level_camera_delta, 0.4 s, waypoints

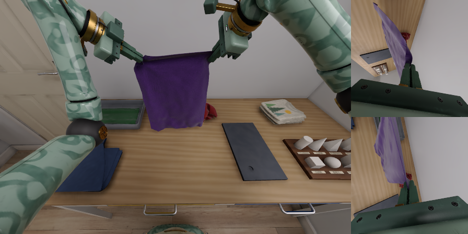R 123 151 426, -24 80 55, -1 -57 82, 2. L -125 152 425, 60 66 46, 0 -57 82, 2. Base. Head 0 46. Camera 599, 0 72 70, 100 0 0

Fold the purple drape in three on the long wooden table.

R500500500500500500499 L500500500500500501498 B500500500
